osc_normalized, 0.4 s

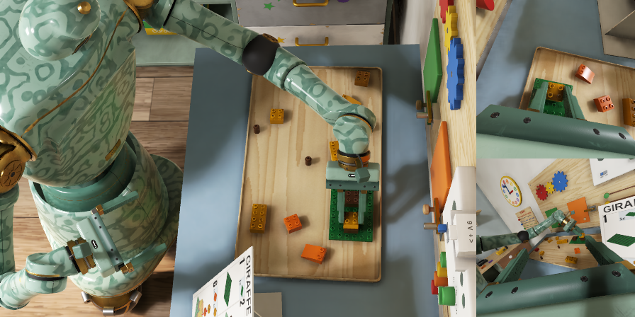R 443 -178 978, 48 88 -7, 86 -48 -17, 110. L 740 109 778, 29 -57 -77, -90 -44 -1, 30. Base. Camera 1046 -554 2356, -33 37 -87, 84 53 -10

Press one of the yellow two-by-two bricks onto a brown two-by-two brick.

[0.000, 0.000, 0.000, 0.000, 0.000, 0.000, -1.00, 0.000, -0.001, -0.038, 0.000, 0.000, 0.000, 1.00, 0.000, 0.000, 0.000]
